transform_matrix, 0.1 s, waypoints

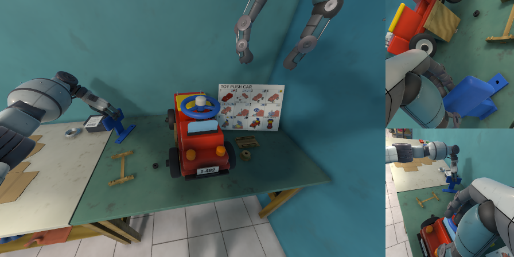R 450 -185 1362, -19 16 -97, 69 72 -2, 53, tips 21 21 153, 34 95 155, 9 94 154. L 927 387 949, 32 -12 -94, 37 93 0, 41, tips 21 -27 153, 34 -88 155, 9 -88 154. Base. Head -9 41. Camera 214 -13 1414, 74 -11 -66, -15 -99 0
right matrix: -0.693 0.695 -0.194 0.450 0.677 0.719 0.157 -0.185 0.248 -0.022 -0.968 1.362; gripper: 0.053; thumb: 0.021 0.021 0.153; index: 0.034 0.095 0.155; middle: 0.009 0.094 0.154
left matrix: -0.873 0.372 0.316 0.927 0.351 0.928 -0.122 0.387 -0.339 0.005 -0.941 0.949; gripper: 0.041; thumb: 0.021 -0.027 0.153; index: 0.034 -0.088 0.155; middle: 0.009 -0.088 0.154
base: 0.000 0.000 0.000
head: -0.149 0.722

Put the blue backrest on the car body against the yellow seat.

right matrix: -0.695 0.693 -0.191 0.450 0.677 0.720 0.151 -0.185 0.242 -0.024 -0.970 1.363; middle: 0.009 0.095 0.154
left matrix: -0.868 0.379 0.321 0.931 0.355 0.925 -0.134 0.385 -0.348 -0.002 -0.938 0.947; gripper: 0.034; thumb: 0.021 -0.032 0.153; index: 0.034 -0.083 0.155; middle: 0.009 -0.084 0.154
head: -0.152 0.720
